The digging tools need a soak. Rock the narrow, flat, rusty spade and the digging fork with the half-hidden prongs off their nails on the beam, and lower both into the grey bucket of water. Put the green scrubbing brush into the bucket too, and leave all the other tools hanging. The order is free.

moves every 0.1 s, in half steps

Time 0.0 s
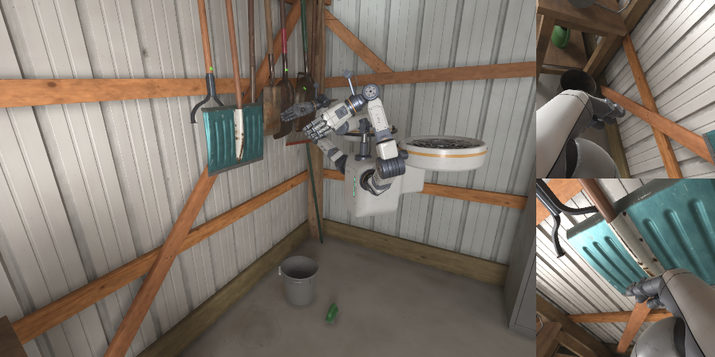C518 R530534618449533421417504555096t515488623i521606624m504606625r487607622l472604602e574577675 L543535512445543572566471569096t515512623i521394624m504394625r487393622l472396602e603570475

hold
R500498500
R502492500503500506500
R504482502507500513500
R506470501512502519500e491492491
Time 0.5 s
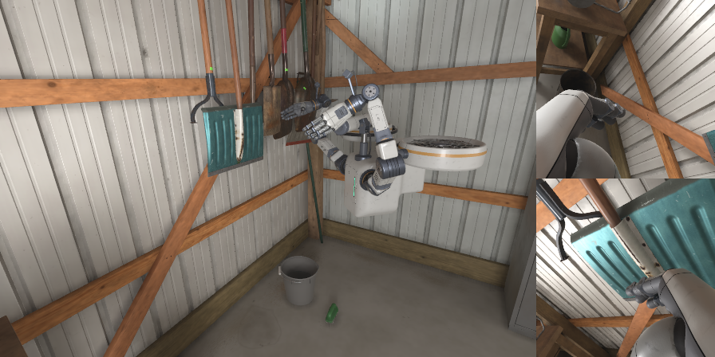C518 R530532618447533422417498556096t515488623i521606624m504606625r487607622l472604602e575576675 L543535512445543572566471569096t515512623i521394624m504394625r487393622l472396602e603570475

R510458503517504526500e486488485
R514446503519506532500e486486483
R521436506522506540500e486484481
R527430511525508544500e482484480
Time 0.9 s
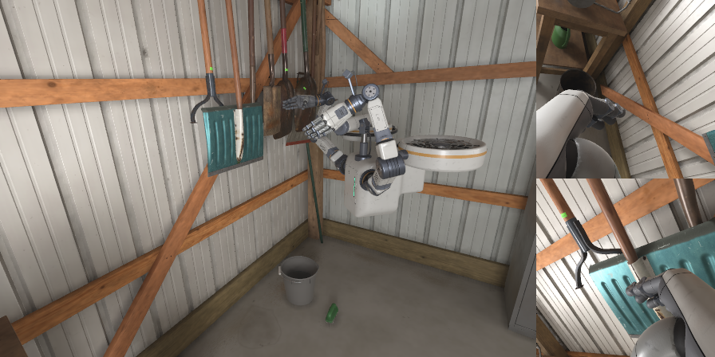C518 R533520619437530428423471556096t515488623i521606624m504606625r487607622l472604602e571573672 L543535512445543572566471569096t515512623i521394624m504394625r487393622l472396602e603570475

R534422519525514548500e479482476
R538420522521516548500e479482472
R543418530517520549500e477484468
R546418540511522549500e472486465
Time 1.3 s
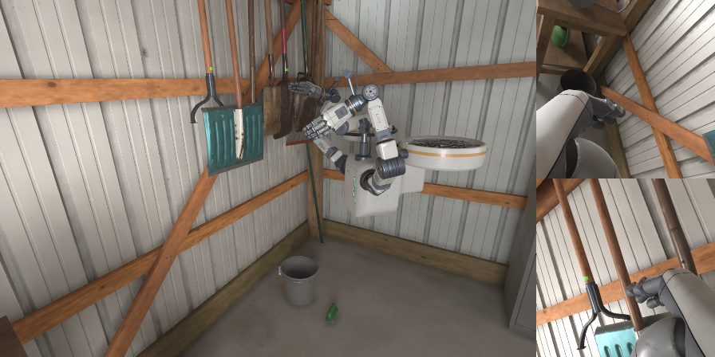C518 R541502625420515441447437557096t515488623i521606624m504606625r487607622l472604602e567569665 L543535512445543572566471569096t515512623i521394624m504394625r487393622l472396602e603570475

R545424548503520546500e468490463
R544430560493520545500e466494461
R538442573482520540500e466496459
R531456587475522535500e463500457
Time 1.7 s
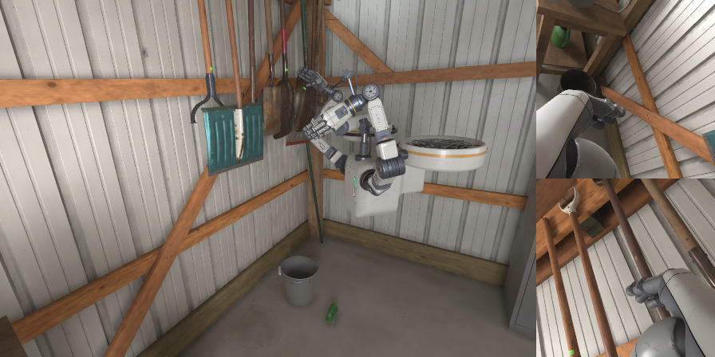C518 R549486639412486454478428566096t515488623i521606624m504606625r487607622l472604602e560568657 L543535512445543572566471569096t515512623i521394624m504394625r487393622l472396602e603570475

R518474601471524527500e463504456
R503494610468524517500e463508456
R486514614465524510500e465510455
R472534615464522500500e467514457
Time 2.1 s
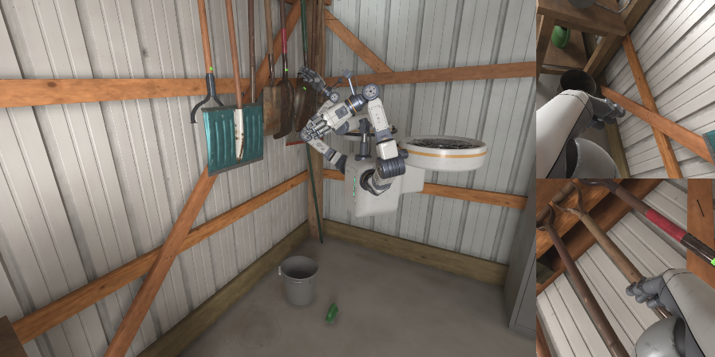C518 R550484663409466476500443582096t515488623i521606624m504606625r487607622l472604602e552569647 L543535512445543572566471569096t515512623i521394624m504394625r487393622l472396602e603570475

R459552611465522494500e470516459
R452564597467520487500e472516461
R445574588468518481500e476516462
R445578576472516479500e481516468
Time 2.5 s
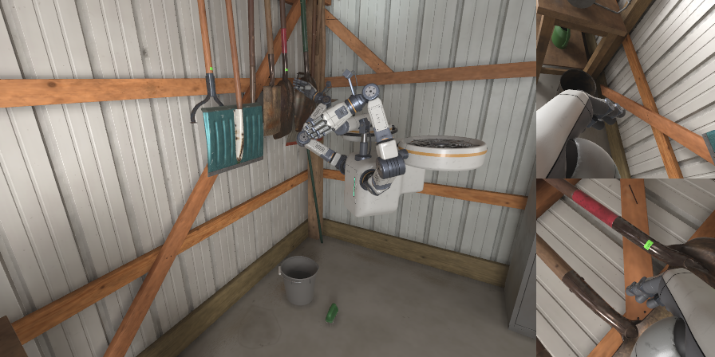C518 R538498685404472497508465593096t515488623i521606624m504606625r487607622l472604602e546573639 L543535512445543572566471569096t515512623i521394624m504394625r487393622l472396602e603570475

R452574561476512480500e483516474
R457570549478510480500e485512475
R463560536482508482500e490510481
R474546525489506487500e493510487
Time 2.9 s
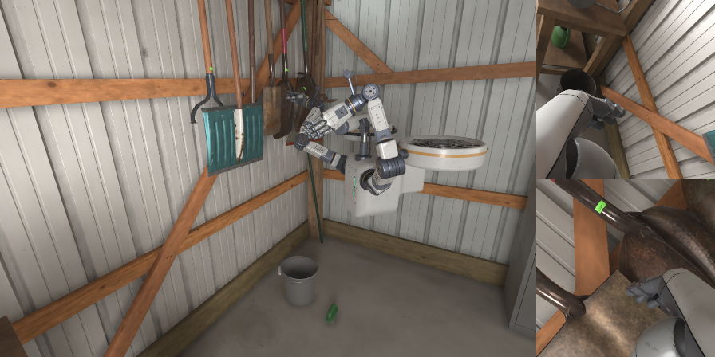C518 R528514697401486508510479597096t515488623i521606624m504606625r487607622l472604602e543576633 L543535512445543572566471569096t515512623i521394624m504394625r487393622l472396602e603570475

R484528516493504493500e495506490
R495512507
hold
R500498498500500498500
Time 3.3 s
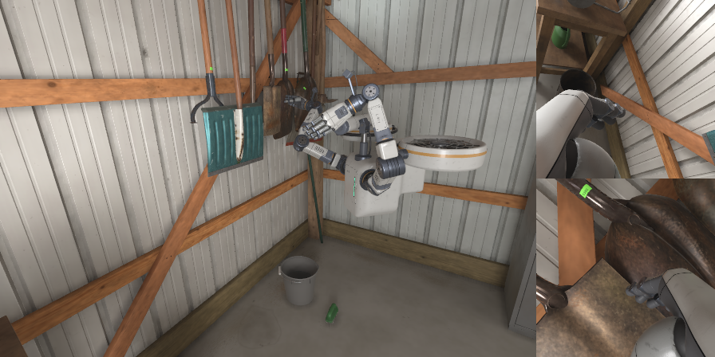C518 R526518699401490510511481598096t515488623i521606624m504606625r487607622l472604602e542577632 L543535512445543572566471569096t515512623i521394624m504394625r487393622l472396602e603570475

hold
hold
L500498500
R500494500e500494500 L500492500e500492500
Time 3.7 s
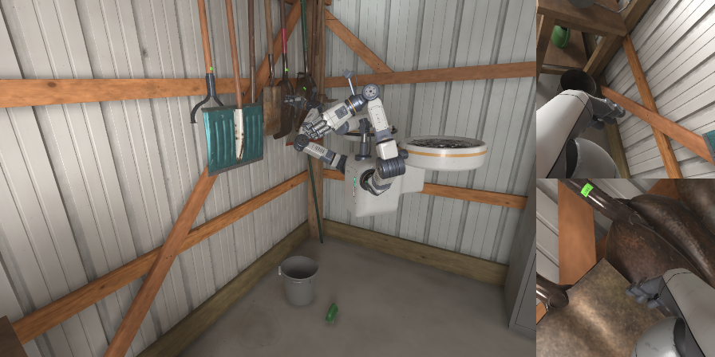C518 R526518699401491510511481598096t515488623i521606624m504606625r487607622l472604602e543576632 L543535512445543572566470569096t515512623i521394624m504394625r487393622l472396602e603570475

R500484500e500484500 L500484500e500484500
R502478500e500478500 L500478500e500478500
R502472500e500472500 L500472500e500472500
R500464500e500464500 L500464500e500464500
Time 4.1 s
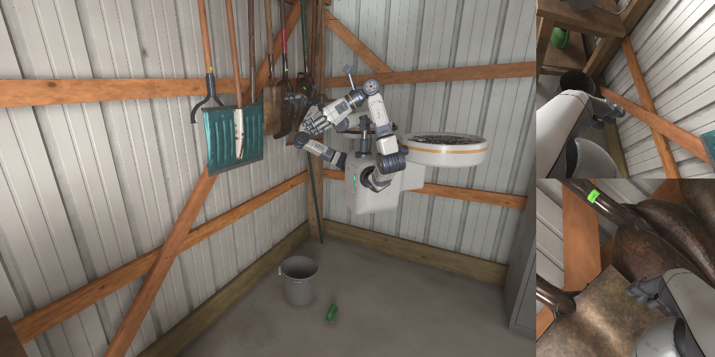C518 R526513699401491510511481598096t515488623i521606624m504606625r487607622l472604602e543572632 L543530512445543572566471569096t515512623i521394624m504394625r487393622l472396602e603565475

R500456500e500458500 L500458500e500458500
R500454500e502456500 L500454500e498456502
R500450500e504452502 L500448500e499452506
R500456500e502458500 L500456500e500456502
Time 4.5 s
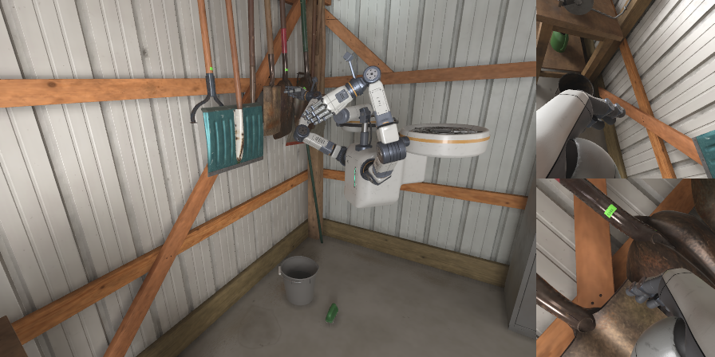C518 R526502698401491510511481598096t515488623i521606624m504606625r487607622l472604602e543562632 L543519512445543572566471569096t515512623i521394624m504394625r487393622l472396602e602555476

R500458502e500458500 L500458500e500458500
R500460500e498460500 L500460500e500460498
R500456500e500458500 L500456500e500456500
R500458500e500460500 L500460500e500460500
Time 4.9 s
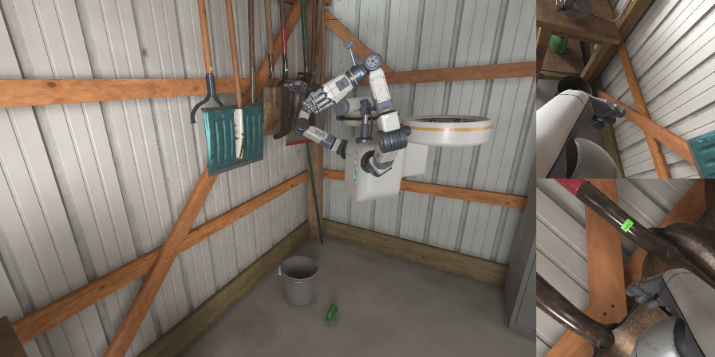C518 R526493699401491510511481598096t515488623i521606624m504606625r487607622l472604602e543552633 L543510512445543572566471569096t515512623i521394624m504394625r487393622l472396602e602545476

R500464500e500464498 L500464500e500464498
R500462500e500462498 L500462500e500462500
R498460500e500460500 L500460500e500460500
R500462500e498462500 L500462500e500462500
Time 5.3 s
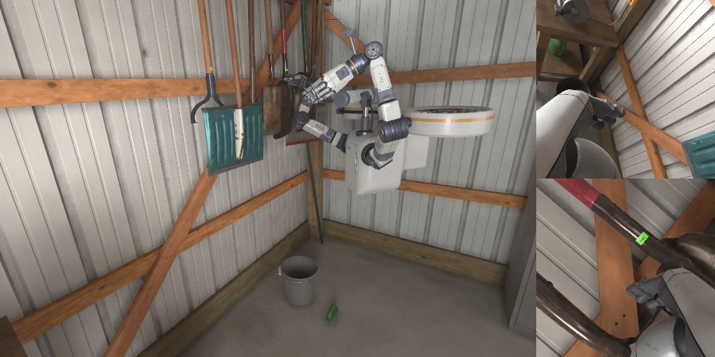C518 R526484699401491510511481598096t515488623i521606624m504606625r487607622l472604602e543543632 L543501512445543572566471569096t515512623i521394624m504394625r487393622l472396602e602537476

R500462500e498462500 L500462500e500462498
R500460500e500460500 L500460500e500460500
R500460500e500460500 L500458500e500458500
R500458500e500458500 L500456500e500458502
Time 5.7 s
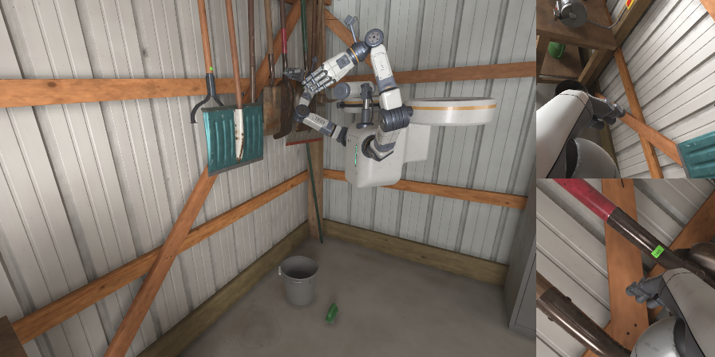C518 R526475699401491510511481598096t515488623i521606624m504606625r487607622l472604602e543534633 L543492512445543572566471569096t515512623i521394624m504394625r487393622l472396602e602528476

R500458500e500460500 L500460500e500460500
R500460500e500462500 L500462500e500462498
R500462500e498462498 L500464500e500462498
R500460500e500460498 L500460500e500460500
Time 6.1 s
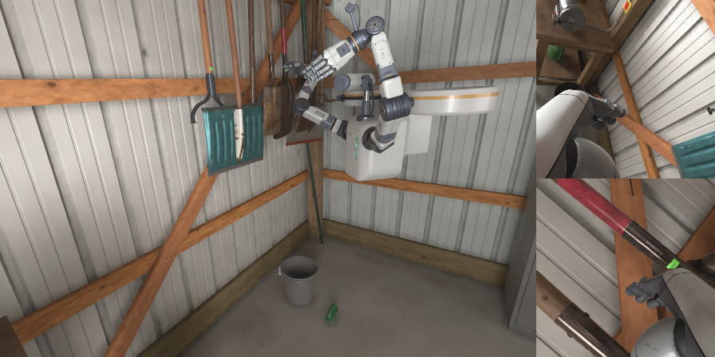C518 R526466699401491510511481598096t515488623i521606624m504606625r487607622l472604602e543526633 L543484512445543572566471569096t515512623i521394624m504394625r487393622l472396602e602519476

R500460500e500460500 L500458500e500460500
R500460500e500462500 L500460500e500460500
R500462500e500462500 L500462500e502460500
R500460500e500460500 L500460500e500460500
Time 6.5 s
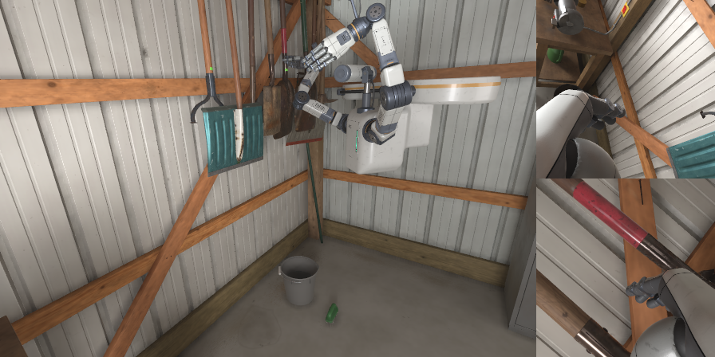C518 R526457699401491510511481598096t515488623i521606624m504606625r487607622l472604602e543517633 L543475512445543571566471569096t515512623i521394624m504394625r487393622l472396602e602510476

R500460500e500460500 L500460500e500460500
R500460500e500460500 L500460500e500460500
R500462500e500462498 L500462500e500462498
R500462500e500462498 L500460500e500460500
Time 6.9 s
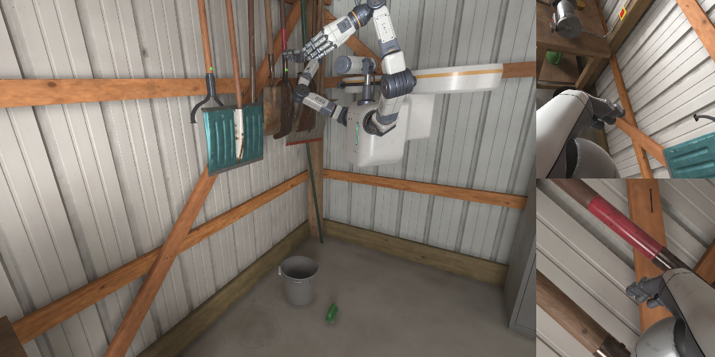C518 R526449699401491510511481598096t515488623i521606624m504606625r487607622l472604602e543508632 L543466512445543572566471569096t515512623i521394624m504394625r487393622l472396602e602501476

R500462500e500462500 L500462500e500462500
R500462500e500462500 L500462500e500462500
R500462500e500462500 L500462500e500462498
R500460500e500460500 L500460500e500460500
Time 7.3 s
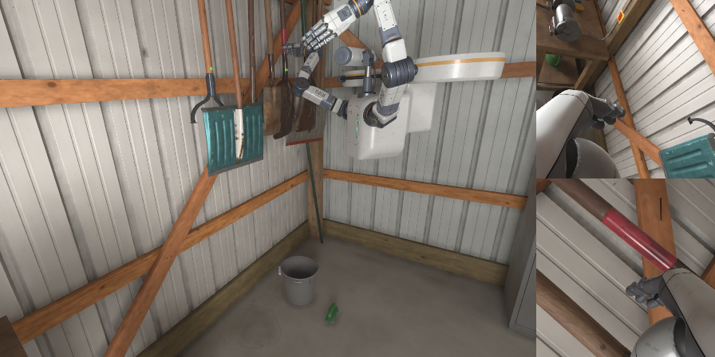C518 R526440699401491510511481598096t515488623i521606624m504606625r487607622l472604602e543499632 L543457512445543572566471569096t515512623i521394624m504394625r487393622l472396602e602493476

R500462500e498462500 L500462500e500462498
R500466500e496464498 L500466500e501464494
R500476500e496472498 L500476500e503472494
R500482500e498480498 L500482500e502480496
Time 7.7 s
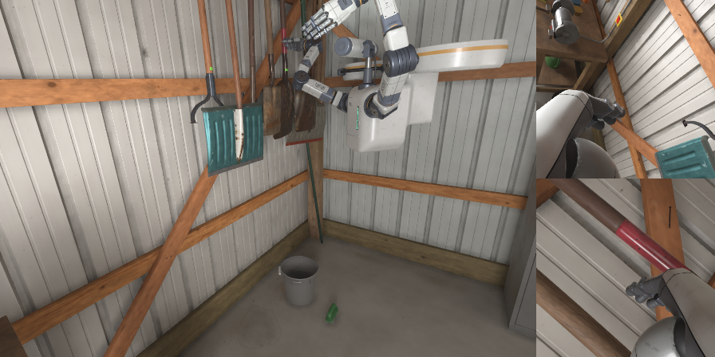C518 R526433699401491510511481598096t515488623i521606624m504606625r487607622l472604602e543492632 L543450512445543572566471569096t515512623i521394624m504394625r487393622l472396602e603485475

R500488500 L500490500e500490500
hold
L500498500
hold
hold
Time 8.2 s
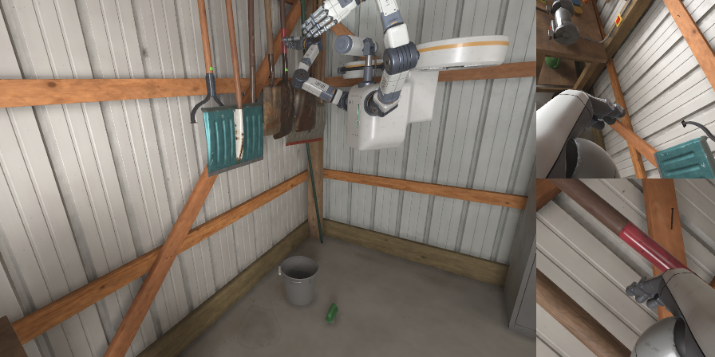C518 R526432699401491510511481598096t515488623i521606624m504606625r487607622l472604602e543490632 L543449512445543572566471569096t515512623i521394624m504394625r487393622l472396602e603484475

R477490510500498500500t500502501i500498501m500498500r500498500l500498501
R452480519500494500500t500512501i500488501m500488500r500488500l500491505
R434476523500492500500t500511501m500488500r500488500
R428476523500494500500t500506500i500495500m500489500r500490500l501493503
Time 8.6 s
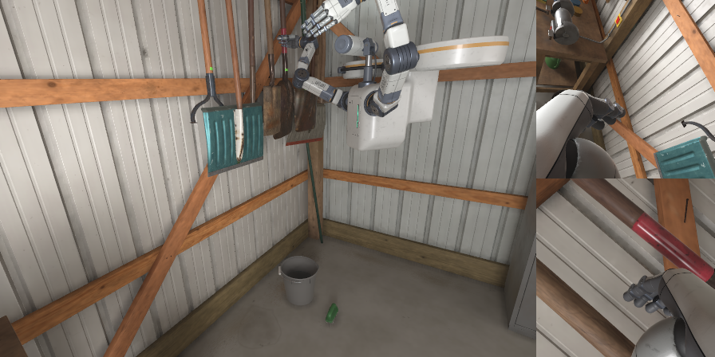C518 R517428702401491506507481598083t515498624i521595626m504597625r488597622l472597606e544489634 L543449512445543572566471569096t515512623i521394624m504394625r487393622l472396602e603484475

R427482517500494498500t500504500i500497500l501496502
R431488511500494500500t500507501i500496500m500499500r500498500
R437492508500496500500t500503500i500497500m500499500
R440494506500496500500t500507500i500498500m500498500
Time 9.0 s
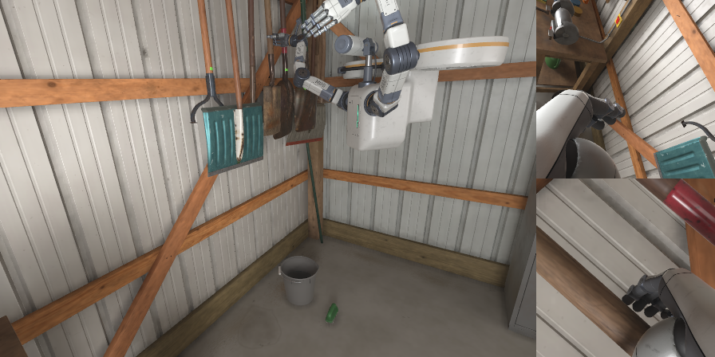C518 R502425704400492501503481598073t515503625i521591625m504592625r488593622l473593608e545488637 L543449512445543572566471569096t515512623i521394624m504394625r487393622l472396602e603484475

R448496503t500498500i500501500m500499500
R460496502t500498500
R470496501500500500500m500501500
R478496500
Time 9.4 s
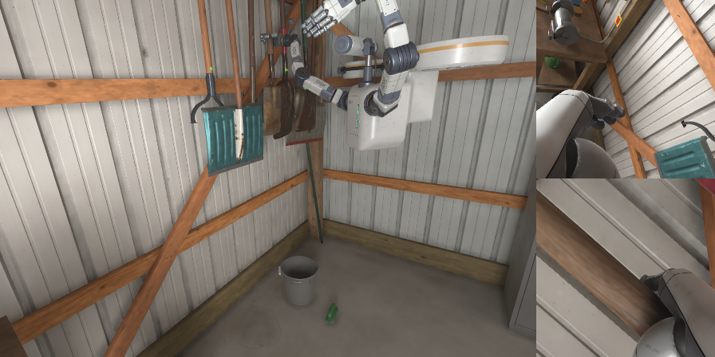C518 R492424705400492500502481598074t515502625i521592626m504591625r488593622l473593608e546488639 L543449512445543572566471569096t515512623i521394624m504394625r487393622l472396602e603484475

R488498499
hold
hold
Rt507499500i500496500m500496500r500496500l500496501
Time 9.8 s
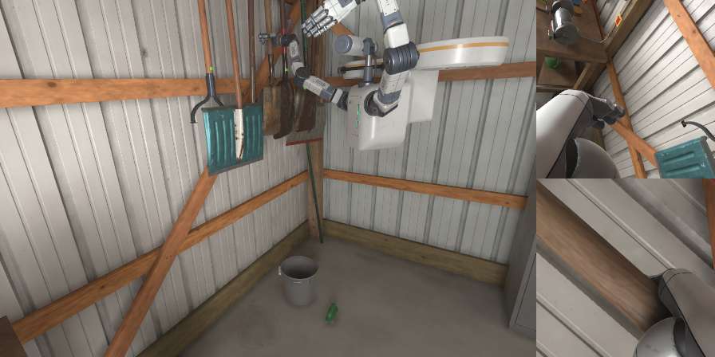C518 R490424704400492500502481598075t515502625i521592625m504592625r488593622l473593608e546488639 L543449512445543572566471569096t515512623i521394624m504394625r487393622l472396602e603484475

Rt515498499i500485500m500488500r500486500l496495502
Rt515498499i502492502m499493503r497490502l497486504
Rt514499499i502485500m499486498r497485499l498486503
Rt512499499i502485499m500486497r499486498l499486502
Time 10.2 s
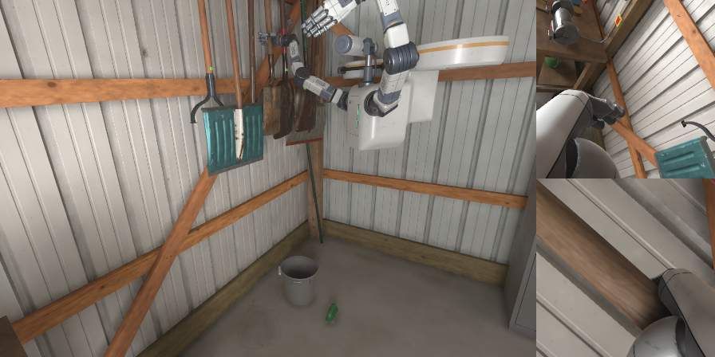C518 R490424704400492500502481598062t533500624i523577627m503578626r485577622l470578612e546488639 L543449512445543572566471569096t515512623i521394624m504394625r487393622l472396602e603484475

Rt512500498i501485498m501486496r501486497l500486501
Rt509500498i500486497m501487495r502487496l502487500
Ri500486496m501487495r502487495l503488499
Ri499486495m501487494r502487495l505488498
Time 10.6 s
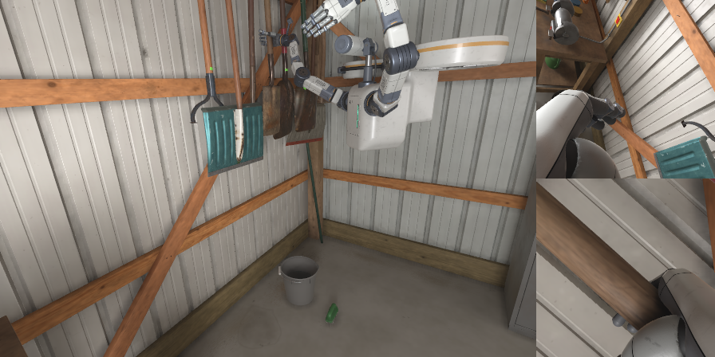C518 R490424704400492500502481598044t544500622i523558622m505560619r487559617l471562612e546488639 L543449512445543572566471569096t515512623i521394624m504394625r487393622l472396602e603484475

Ri498487494m500488493r501488494l505488497
Ri497488494m500489493r501488493l505489497
Ri498488493m500489492r501489493l504489496
Rt502509500i499494499m500493500r501492497l500497498
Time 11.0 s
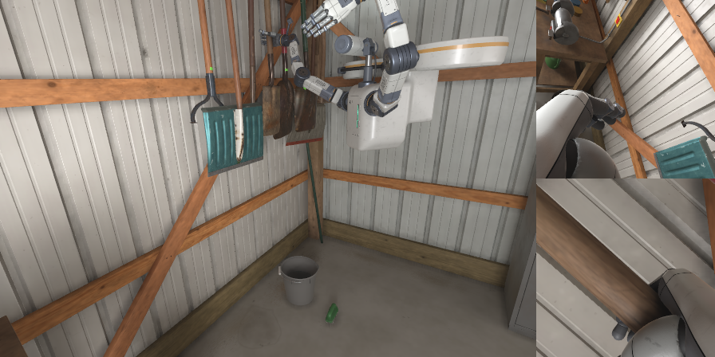C518 R490424705400492500502481598029t544500622i521542615m505546610r488544609l477548608e546488639 L543449512445543572566471569096t515512623i521394624m504394625r487393622l472396602e603484475

R500500500t504524500i499498501m500491491r502490492l502496497
Rt502522501i499500501m500491491r502491491l505490494
Rt499532495i499495495m500491490r502491491l505490494
Rt496535490i499493494m500492490r501492490l505491493
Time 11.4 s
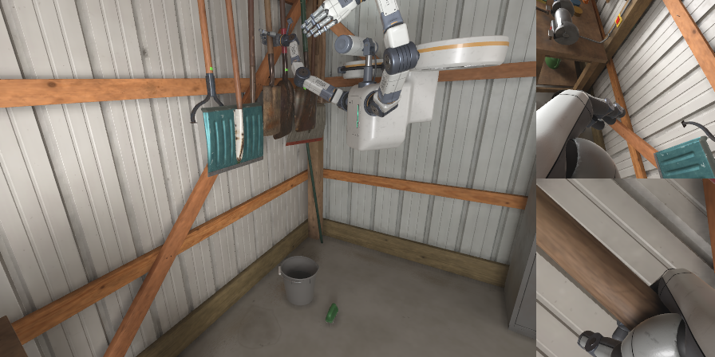C518 R491424704400492500502481598000t546531620i520539614m505535601r491533599l479538602e546488639 L543449512445543572566471569096t515512623i521394624m504394625r487393622l472396602e603484475

Rt495534487i499494494m500493489r501493490l504493494
Rt495529483i499492492m500493489r501493490l504494494
Rt495524483i499492492m500495490r501494490l503496495
Rt495521483i499492492m500498492r500495490l503498496
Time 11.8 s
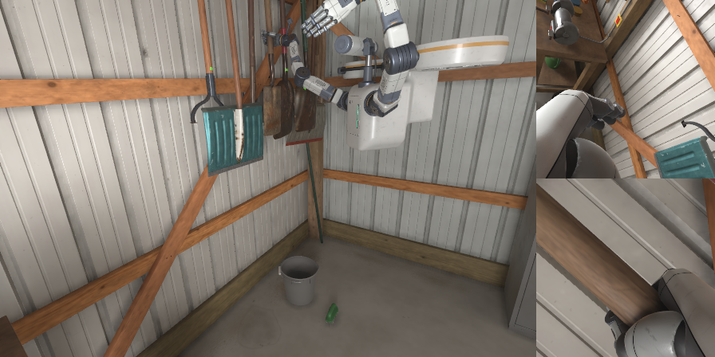C518 R491424704400492500502481598000t541563604i519533607m505527587r492525587l482530594e546488639 L543449512445543572566471569096t515512623i521394624m504394625r487393622l472396602e603484475

Rt495517486i500493492m500500494r500497492l503499496
Rt496517485i499493492m500501496r500499494l503499497
Rt495517481i499492492m500501496r500500495l503499496
Rt495518476i499492492m500501496r500501495l502500497
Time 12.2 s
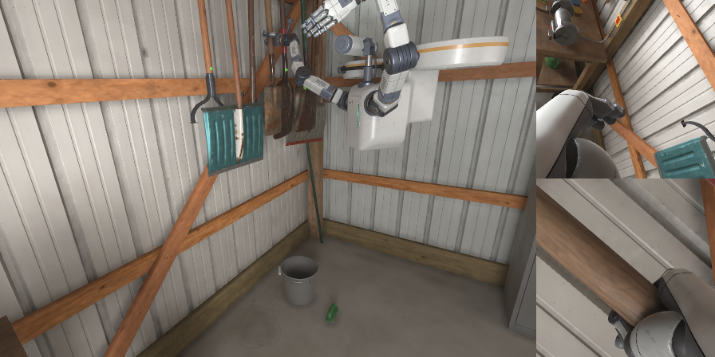C518 R491424705400492500502482598000t537568598i520535605m505528581r492524579l482528589e546487640 L543449513445543572566471569096t515512623i521394624m504394625r487393622l472396602e603484475

hold
R496500496
R496496498
R494492497
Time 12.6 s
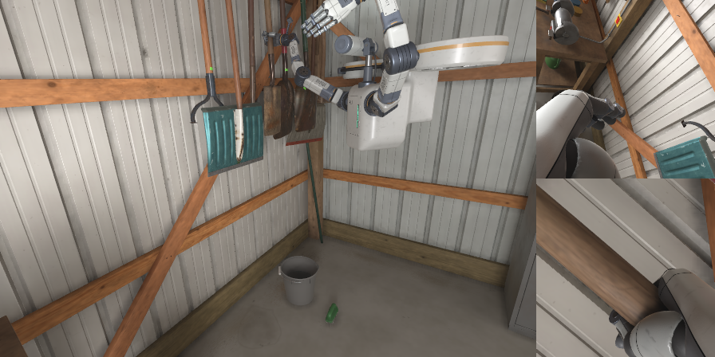C518 R490424705400492500502482598000t536569594i520535605m505529579r492525577l482529588e546487640 L543449513445543572566471569096t515512623i521394624m504394625r487393622l472396602e603484475

R498486496
R501480494
R507472491
R513462487
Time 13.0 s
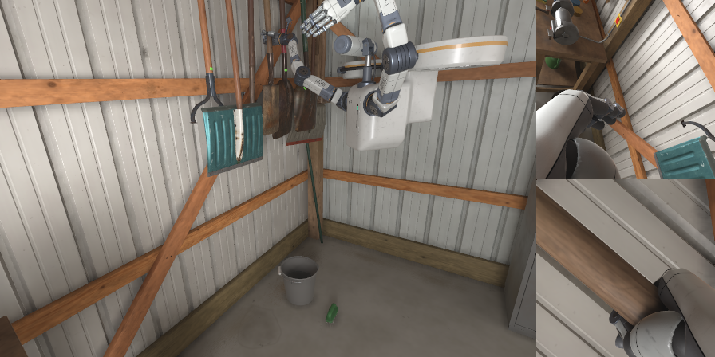C518 R489422705400490500502482598000t535569594i520535605m505529579r492525577l482529589e547486640 L542449513445543571566471569096t515512623i521394624m504394625r487393622l472396602e603484475

R518452484502500496500
R524454479
R532464477t501516482r500501495
R535476470m500500499
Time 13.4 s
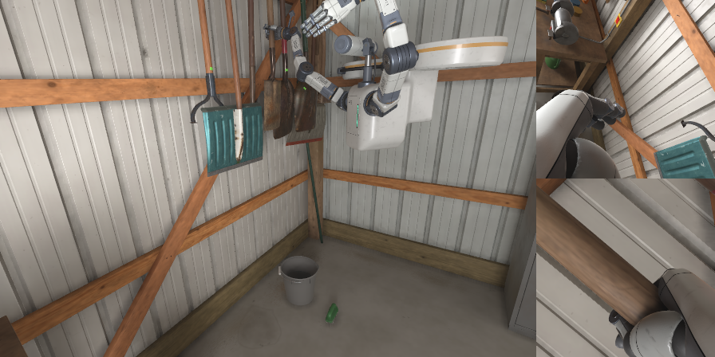C518 R494415701401490500502482598000t536569594i520535605m505529579r492526575l482529589e550481640 L542449513445543571566471569096t515512623i521394624m504394625r487393622l472396602e603484475

R541482466502500496500t501516482m500501498
R542488461r499501495
R546488461504500496500m500501498
R541488464
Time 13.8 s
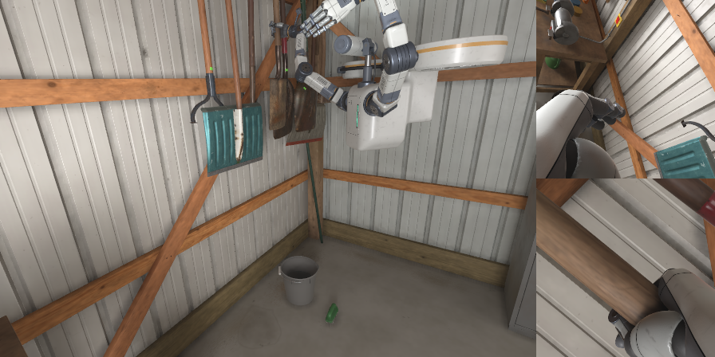C518 R503413695401488501503481598000t537569593i520535605m505530578r491526573l482529589e548482634 L542449513445543571566471569096t515512623i521394624m504394625r487393622l472396602e603484475

R533488470
R520490480
hold
hold
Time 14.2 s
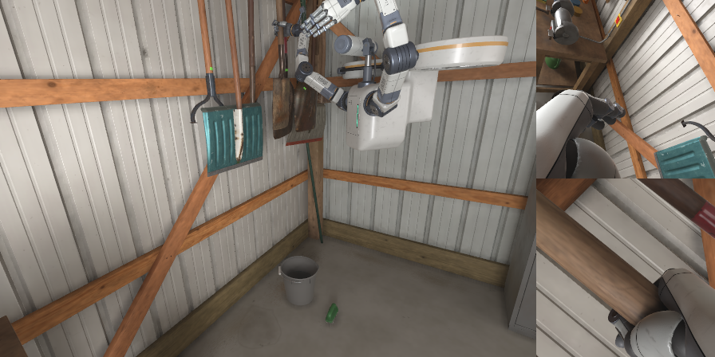C518 R506413692401488501503481598000t537569593i520535605m505530577r491526573l482529589e548481631 L542449513445543571566471569096t515512623i521394624m504394625r487393622l472396602e603484475

R502494496
hold
hold
Re501506526
